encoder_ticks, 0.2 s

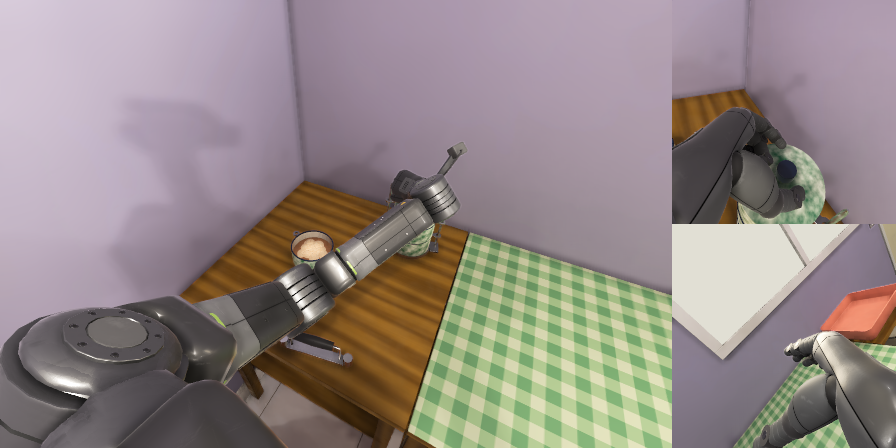R joints -3 37 67 140 72 -82 77, 322 -427 1223, 77 59 -26, 61 -79 5, 96, tips 15 -12 123, 21 106 124, 4 106 125, -13 107 122, -28 104 102. L joints 45 12 -25 75 -23 -79 117, 688 278 982, 75 -5 -66, -10 -99 -4, 32, tips 15 -14 124, 15 -79 125, 6 -43 74, -10 -40 66, -22 -39 59. Torso joints 342. Base. Head 38 42. Camera 62 50 1440, 58 46 -67, 62 -78 -1
2011,2464,2815,3637,2866,1116,2928,96,15,-12,123,21,106,124,4,106,125,-13,107,122,-28,104,102,2556,2188,1764,2901,1785,1153,3382,32,15,-14,124,15,-79,125,6,-43,74,-10,-40,66,-22,-39,59,342,0,0,2048,2484,2523

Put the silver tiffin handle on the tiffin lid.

2011,2464,2815,3637,2866,1116,2928,96,15,-12,123,21,106,124,4,106,125,-13,107,122,-28,104,102,2583,2186,1775,2924,1797,1116,3345,32,15,-14,124,15,-79,125,6,-44,74,-10,-40,66,-21,-39,60,342,0,0,2048,2484,2523
